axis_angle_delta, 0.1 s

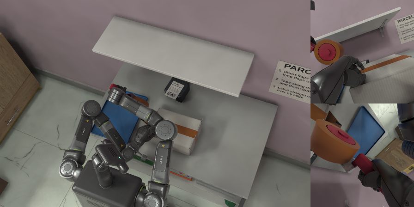R 581 172 304, 94 13 -32, -35 44 -83, 0, tips 28 64 109, 22 47 81, 11 31 75, -8 27 73, -18 28 72. L 448 -45 119, 61 -37 -70, -77 -6 -64, 2, tips 16 -46 122, 21 -76 125, 4 -51 125, -13 -59 122, -28 -61 110. Base. Camera -231 -532 1856, 42 28 -86, 37 -92 -11

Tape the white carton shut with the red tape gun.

right position: 0.0 -2.7 4.9; rotation: 0.99 0.17 0.00 3.6; thumb: 0.1 1.8 -1.5; index: -0.1 -0.5 -0.4; middle: 0.2 0.0 -0.9; ring: 0.0 0.1 -0.2; little: 0.2 0.0 -0.3
left position: 0.1 -0.1 -0.8; rotation: 0.17 0.98 -0.08 0.7; gripper: 0.0; thumb: 0.0 -0.1 0.0; index: 0.0 0.0 0.0; middle: 0.0 0.3 0.0; ring: 0.0 -0.1 0.0; little: 0.0 0.0 0.0
base: 0.0 0.0 0.0
